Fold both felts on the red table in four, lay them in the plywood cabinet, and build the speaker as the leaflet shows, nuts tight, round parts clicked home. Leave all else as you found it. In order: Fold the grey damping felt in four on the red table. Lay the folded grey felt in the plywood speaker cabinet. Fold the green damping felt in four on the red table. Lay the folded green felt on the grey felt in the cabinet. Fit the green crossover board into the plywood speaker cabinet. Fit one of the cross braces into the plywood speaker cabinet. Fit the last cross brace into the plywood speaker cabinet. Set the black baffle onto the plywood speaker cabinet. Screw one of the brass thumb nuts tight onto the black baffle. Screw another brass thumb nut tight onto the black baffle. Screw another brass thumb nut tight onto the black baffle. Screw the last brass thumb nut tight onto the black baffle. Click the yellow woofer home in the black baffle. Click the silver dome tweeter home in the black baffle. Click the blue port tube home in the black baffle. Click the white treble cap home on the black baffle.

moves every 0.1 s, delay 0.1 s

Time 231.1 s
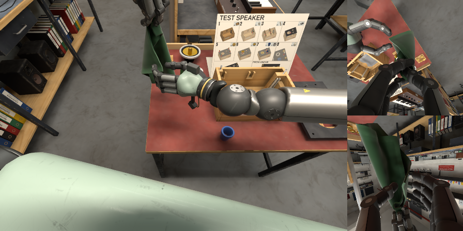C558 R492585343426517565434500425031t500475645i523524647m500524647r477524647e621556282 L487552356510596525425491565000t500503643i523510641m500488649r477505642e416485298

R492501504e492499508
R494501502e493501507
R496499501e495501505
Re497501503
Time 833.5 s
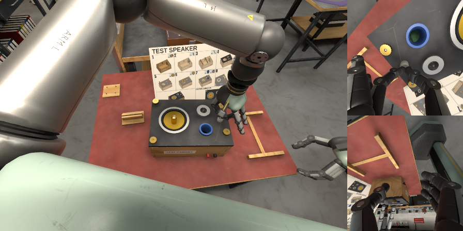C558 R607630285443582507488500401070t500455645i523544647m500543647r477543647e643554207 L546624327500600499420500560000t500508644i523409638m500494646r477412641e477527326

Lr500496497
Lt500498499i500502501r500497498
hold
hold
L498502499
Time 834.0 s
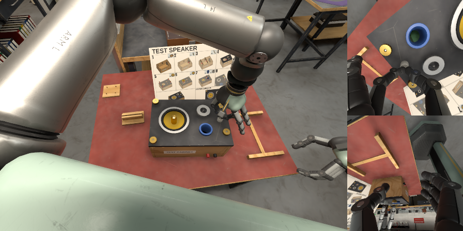C558 R607630285443582507488500401070t500455645i523544647m500543647r477543647e643554207 L546624327500600499420500560000t500509644i523409638m500494646r477405636e477528327

L498504499
Lt500491496i500499500m500513494r500499499
Lt500475485i500500501m500534476
Lt500463472i500503502m500547454r500501500
Lt500462470i500502501m500548451r500502501
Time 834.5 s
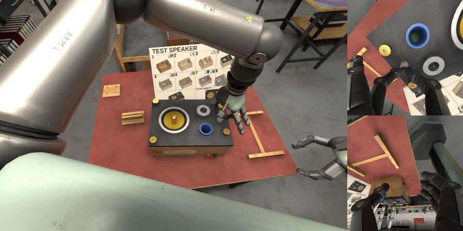C558 R607630285443582507488500401070t500455645i523544647m500543647r477543647e643554207 L546625327500600500420500560000t500508644i523408638m500497644r477407637e477528327

Lr500502501
L500504498i500498498
L500505498i500497498r500499499
L499505498t500463471m500548452
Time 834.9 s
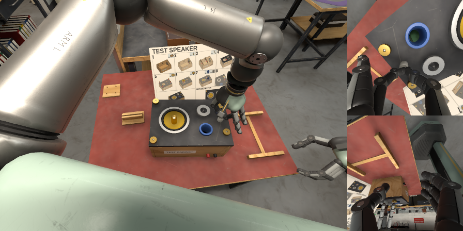C558 R607630285443582507488500401070t500455645i523544647m500543647r477543647e643554207 L547625327500600500420500560000t500507643i523415642m500497644r477414642e477528327

Lt500462471m500549452
hold
hold
L500507497
L500508497
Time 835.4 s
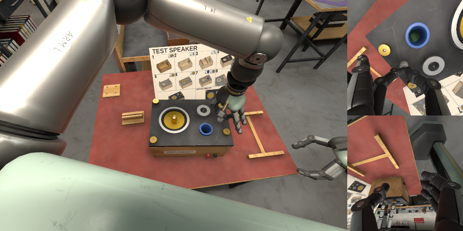C558 R607630285443582507488500401070t500455645i523544647m500543647r477543647e643554208 L547625327500600500420500560000t500507643i523414642m500497644r477416643e477528327

L500509497i500497498
hold
hold
hold
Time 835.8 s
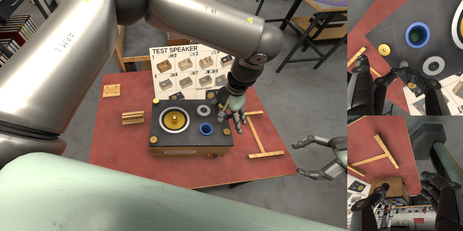C558 R607630285443582507488500401070t500455645i523544647m500543647r477543647e644554208 L547625327500600500420500560000t500507643i523414642m500497643r477416643e478528327

L500510496
L499511496
hold
hold
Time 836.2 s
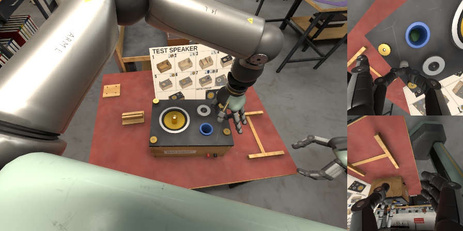C558 R607630285443582507488500401070t500455645i523544647m500543647r477543647e644554208 L547625328500600500420500560000t500507643i523414642m500497643r477416643e478528327

L499513496
L499514495
hold
hold
L499515495
L499516495
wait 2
L499511495
L499507496
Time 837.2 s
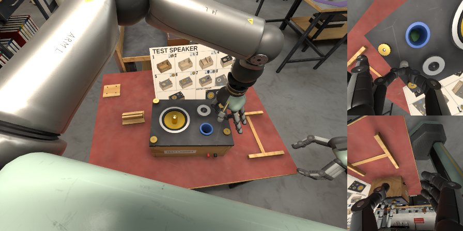C558 R608630285443582507488500401070t500455645i523544647m500543647r477543647e644554208 L547625328500600501420499559000t500507643i523414642m500497643r477416643e478529327

L499502496e501498499
L499498496
L499495497
L499493497m500549451
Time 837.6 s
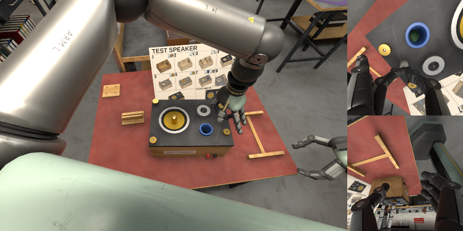C558 R607630285443582507488500401070t500455645i523544647m500543647r477543647e643554207 L546625327499600500420500560000t500507643i523414642m500497644r477416643e477527326

Lm500549450r500495497
L499498499m500550449
hold
hold
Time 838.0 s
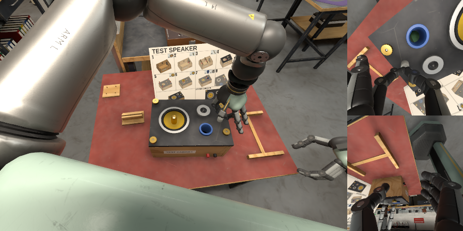C558 R607630285443582507488500401070t500455645i523544647m500543647r477543647e643554207 L547623327500600499420500560000t500506643i523413642m500496645r477413641e477526326

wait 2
Lt500468476i500496497m500546457r500499499
Lt500487490i500492494m500524482r500496497
Lt500513500i500486489m500490499r500488491
Lt500523501i500487490m500476502
Lm500476504r500491493
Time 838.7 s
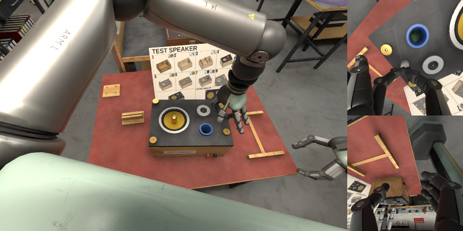C558 R607630285443582507488500401070t500455645i523544647m500543647r477543647e643554207 L547623326500600499420500560000t500509642i523410639m500496643r477409639e477526326

Lt500514502i500494495
Lt500506501m500494501r500496496
Li500497498m500499500
Lr500496497
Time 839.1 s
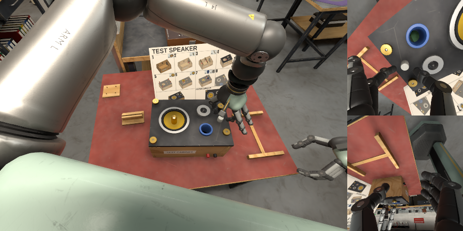C558 R607630285443582507488500401070t500455645i523544647m500543647r477543647e643554207 L547623326500600499420500560037t500528644i523403634m500473647r477400632e477526326

Lt500499500i500496497
Li500496496
Lm500501499r500499499
Li500496497
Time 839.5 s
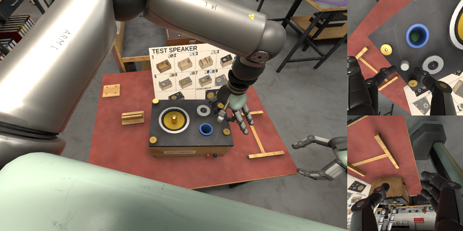C558 R607630285443582507488500401070t500455645i523544647m500543647r477543647e643554207 L547623326500600499420500560037t500528645i523401632m500473647r477397629e477526326

L499500499i500496496m500501500
L499503499
L498507499i500499499
L498509499
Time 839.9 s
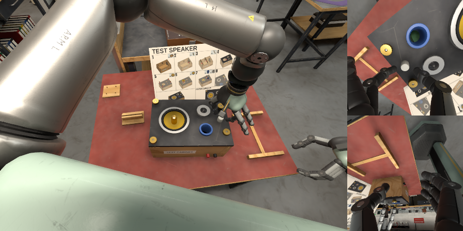C558 R607630285443582507488500401070t500455645i523544647m500543647r477543647e643554207 L547624326500600499420500560035t500528645i523398629m500474647r477397629e477527326

L498508499
L499507499
L499504499
hold
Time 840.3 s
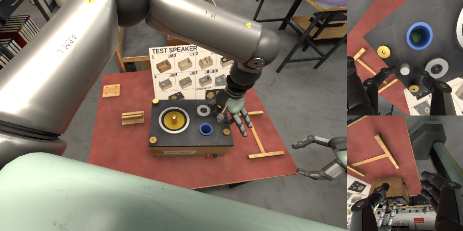C558 R607630285443582507488500401070t500455645i523544647m500543647r477543647e643554207 L547628326500600499420500560035t500528645i523398629m500475647r477398629e478529326

L498500499
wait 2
Lt500497500m500504500
Lt500496500m500505500
Lt500496500m500505500
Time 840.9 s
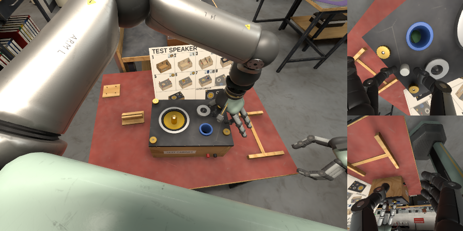C558 R607630285443582507488500401070t500455645i523544647m500543647r477543647e643554207 L547628326500600499420500560034t500527645i523398629m500475647r477398629e478529327

Lt500496501m500505500
Lt500496501m500505500
Lt500495500m500505500
Lt500494500m500506500
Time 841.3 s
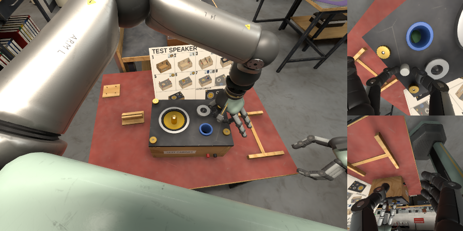C558 R607630285443582507488500401070t500455645i523544647m500543647r477543647e643554207 L547628326500600499420500560023t500522645i523398629m500482647r477398629e478529327

Lt500494500m500500499
Lt500499500m500502499
Lt500491496i500502502m500517493r500502502
Lt500482491i500506505m500531485r500506505
Lt500475487m500539477
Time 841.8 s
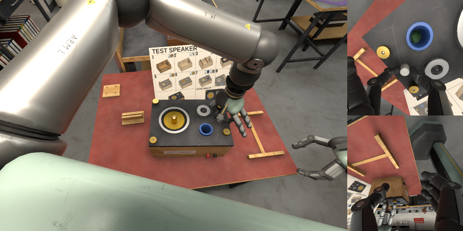C558 R607630285443582507488500401070t500455645i523544647m500543647r477543647e643554207 L547628326500600499420500560017t500518645i523398629m500483647r477398629e478529327

Li500506505r500506505
Li500506505r500506505
Li500507505r500506505
Li500507505r500506505
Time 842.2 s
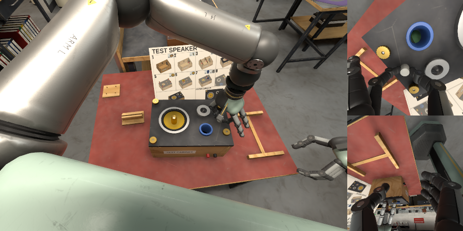C558 R607630285443582507488500401070t500455645i523544647m500543647r477543647e643554207 L546629326500600499420500560014t500517644i523405635m500485646r477405635e478530327

hold
Li500505503
hold
L499498499
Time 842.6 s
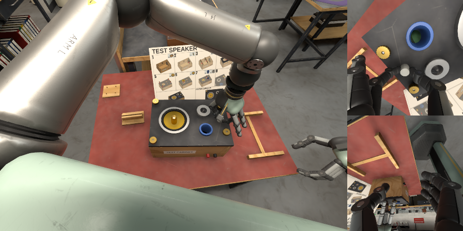C558 R607630285443582507488500401070t500455645i523544647m500543647r477543647e643554207 L547629326500600499420500560014t500517644i523413641m500485646r477412641e478530326

Li500503501r500499499
hold
Li500503502
Li500505502
L498497499
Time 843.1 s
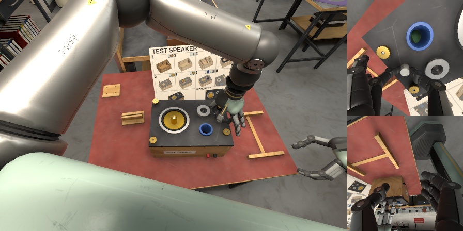C558 R607630285443582507488500401070t500455645i523544647m500543647r477543647e643554207 L547629326500600499420500560014t500517644i523417643m500485646r477415643e478530326

L498496499i500502501m500538477
L499495499i500502501
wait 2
L498497499
L498498499
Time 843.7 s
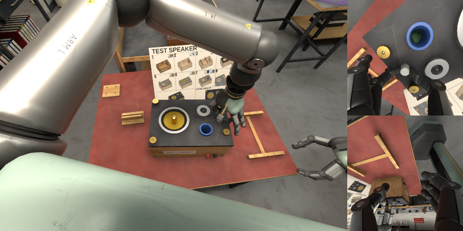C558 R607630285443582507488500401070t500455645i523544647m500543647r477543647e643554207 L546628326500600499420500560014t500517644i523422645m500485646r477416643e478529326

hold
L499498499
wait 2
Lt500488495m500521491r500498499
Lt500501500m500501500r500499500
Lm500499500
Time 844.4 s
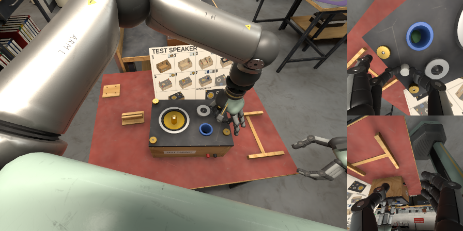C558 R607630285443582507488500401070t500455645i523544647m500543647r477543647e643554207 L547628326500600499420500560015t500517644i523423645m500484647r477416643e478530326

hold
Lt500500499m500500499r500501500
Lt500501500i500498499m500499500r500499500
Lt500505500i500494497m500495500r500497498
Lt500510500i500486492m500491499r500489493
Lt500512500i500484491m500490499r500489492
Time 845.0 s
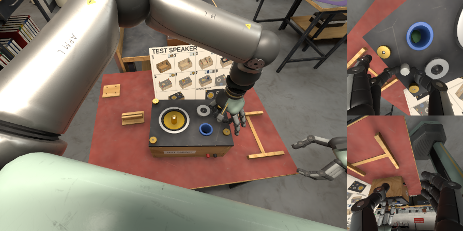C558 R607630285443582507488500401070t500455645i523544647m500543647r477543647e643554207 L547628326500600499420500560022t500520644i523421645m500481647r477415642e478529326

Lt500512500i500485490m500489500r500488491
Lt500509500i500489491m500491500r500492493
Li500496496
Li500497498m500497500r500494494
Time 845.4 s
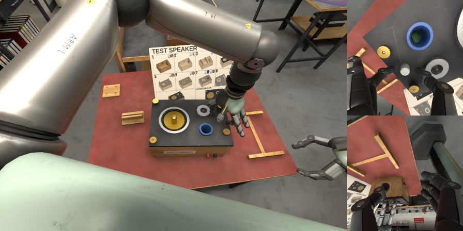C558 R607630285443582507488500401070t500455645i523544647m500543647r477543647e643554207 L547628326500600499420500560046t500533645i523404635m500469646r477403634e478529327

Lr500495495
Li500496497
Li500495495
L498498499
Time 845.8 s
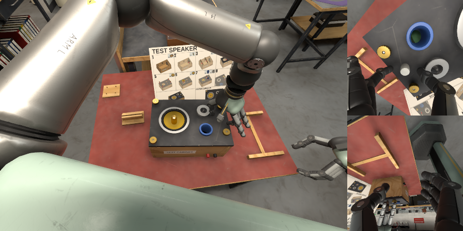C558 R607630285443582507488500401070t500455645i523544647m500543647r477543647e643554207 L547628326500600499420500560052t500535645i523401632m500466646r477402633e478529327

L498495499i500496496
L499491500i500496496
L499487500i500496496
L499484499
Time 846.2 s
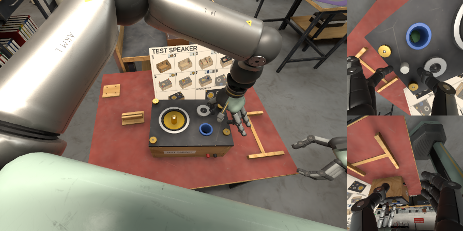C558 R607630285443582507488500401070t500455645i523544647m500543647r477543647e643554207 L547626326500600499420500560052t500535645i523401632m500466646r477402633e477528326

L499481499
L499484499
L498492499i500496496
hold
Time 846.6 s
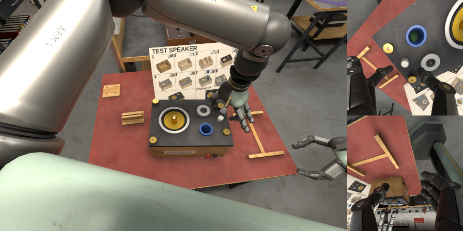C558 R607630285443582507488500401070t500455645i523544647m500543647r477543647e643554207 L547619326500600500420500560052t500535645i523402633m500466646r477402633e476525326

hold
L499499499i500496496
Rt500496500i500503500m500503500r500504500 L495495499501501500500t500504500m500496500
Rt500493500i500507500m500507500r500507500 L487489500501503500500t500507500m500493500e491487499
Rt500490500i500510500m500510500r500510500 L476485500500506500500t500510500i500496496m500490500e481477498
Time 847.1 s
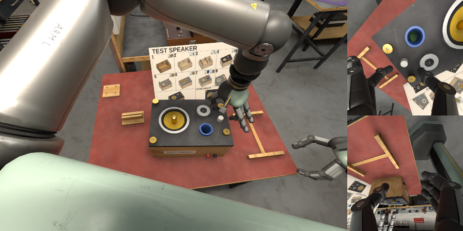C558 R607630285443582507488500401073t500454645i523545647m500545647r477545647e643554207 L545618326500600500421500561055t500537645i523402633m500464646r477402633e475524325

Rt500488500i500511500m500511500r500511500 L466483500500509500500t500512500m500489500e471476500
Rt500488500i500511500m500511500r500511500 L459486501499510500500t500512500m500488500e465483503
Rt500488500i500511500m500511500r500511500 L457492502499510500500t500513500m500488500
Rt500487500i500511500m500512500r500511500 L456497502500510500500t500513500i500496496m500489500
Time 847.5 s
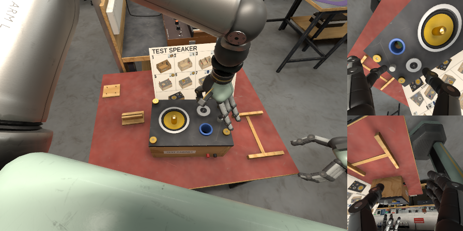C558 R607630285443582507488500401099t500441645i523558647m500558647r477558647e643554207 L531612327500600500430500571081t500549645i523402633m500451647r477402633e463515326

Rt500487500i500511500m500512500r500511500 L455498502500510500500t500513500m500489500
Rt500489500i500510500m500510500r500510500 L453497502500510501500t500512500m500489500
L452498503500510501500t500513500m500489500e459494497
Ri500503500m500502500r500503500 L452498503499510500500t500512500i500496496m500489500e458495495
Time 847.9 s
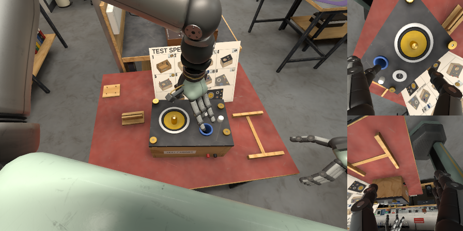C558 R607630285443582507488500401126t500427645i523573647m500573647r477572647e643554207 L511611328500600500441500581109t500564645i523402634m500437647r477402633e444512327

L453498503499509500500m500491500
L453499503500509500500t500506500
L454499503500510501500
L454500504500509501500i500496497
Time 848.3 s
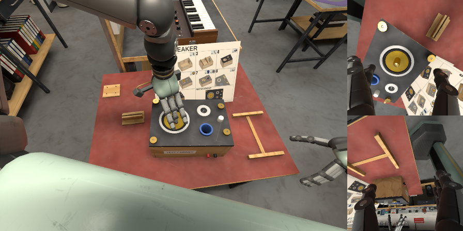C558 R607630285443582507488500401126t500425645i523574647m500574647r477574647e644554207 L491611330500600500454500589126t500575645i523403634m500426647r477402633e425511325

L454500504500508500500e460503485
L454501503500507500500
L455502504500507501500i500496496
L454503504500507501500
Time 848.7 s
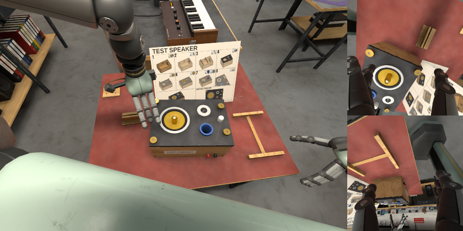C558 R608630285443582507488500401126t500425645i523574647m500574647r477574647e644554207 L472611332500600500465500594126t500576645i523400632m500426647r477402633e406513318

L454504505500507500500i500496497
L455505505500507500500i500497498e466513479
L454506505500507501500i500497497e468513478
L455506505500507501500i500499499e470516478
